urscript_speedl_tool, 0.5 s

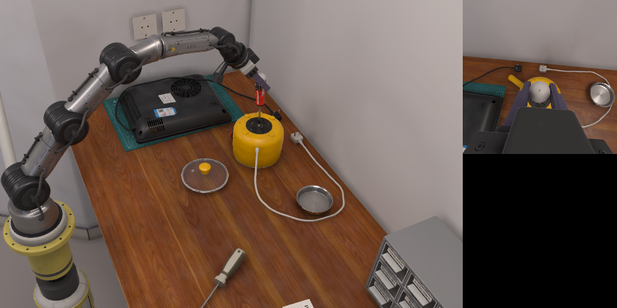R 123 898 1267, 52 79 32, 46 6 -89, 33. Camera 1934, 2 69 73, 100 -3 0

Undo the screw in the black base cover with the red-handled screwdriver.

speedl(in_tool([-0.001, -0.002, -0.001, 0.73, -0.07, -1.06]), a=5)
rq_move(255)
